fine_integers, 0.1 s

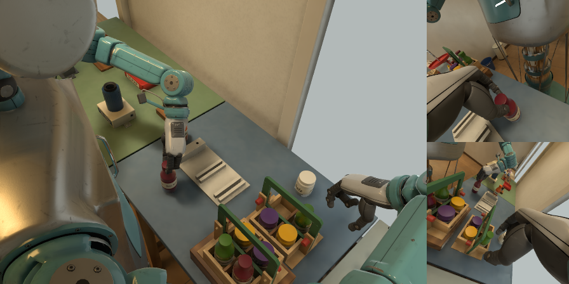R 536 -199 211, -11 0 -99, -6 100 1, 29, tips 15 17 124, 15 77 125, 6 43 74. L 282 161 114, -25 5 -97, 18 98 0, 12, tips 15 -27 124, 17 -64 125, 7 -43 69. Base. Camera 125 -383 831, 32 58 -75, 88 -47 1
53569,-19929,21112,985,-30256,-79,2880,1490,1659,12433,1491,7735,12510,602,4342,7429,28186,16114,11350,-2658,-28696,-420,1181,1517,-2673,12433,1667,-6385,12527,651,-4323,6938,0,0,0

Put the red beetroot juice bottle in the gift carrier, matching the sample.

53568,-19920,21119,984,-30257,-80,2876,1502,1635,12434,1482,7697,12486,598,4343,7441,31093,14439,12868,-1530,-28770,-270,0,1739,-5052,11663,1923,-4060,11634,649,-4322,6695,0,-3,0
